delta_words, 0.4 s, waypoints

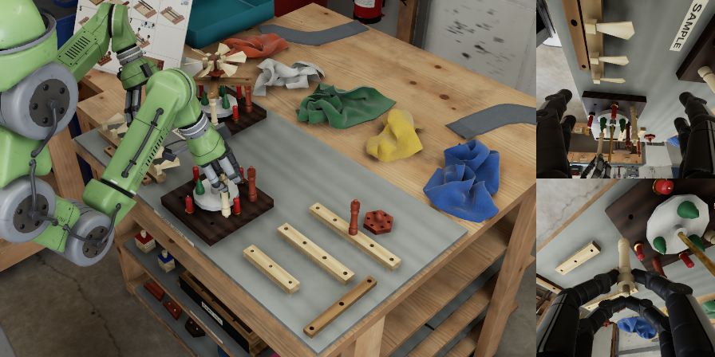R -101 856 1020, 38 92 6, -17 0 99, 10, tips 18 -13 146, 18 13 147, -18 5 143, -18 -5 143. L -287 877 1290, 37 87 -34, 67 0 74, 126, tips 18 74 147, 18 -74 147, -18 -74 147, -18 74 147. Base. Camera 1885, -2 64 77, 100 2 0

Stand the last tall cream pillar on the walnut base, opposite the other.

R left 34 down 19 away 8 ccw 1 tipleft 1 close 10t500520490i499471485m500481489r500519490 L right 0t500500500r500500500 B500500500
